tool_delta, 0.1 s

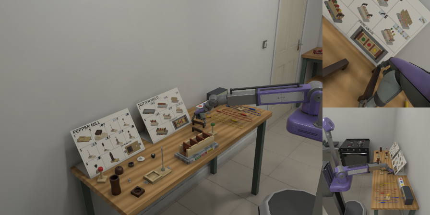R 236 972 1889, 0 100 0, -78 0 63, 60, tips 22 -7 122, 21 107 118, 6 30 89, -8 31 78, -18 32 71. Base. Camera 1865, -2 40 91, 100 5 0

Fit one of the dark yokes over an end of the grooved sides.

R500500500500500500485t499514500i499490504m500500501r500500500l500500500 B500500500
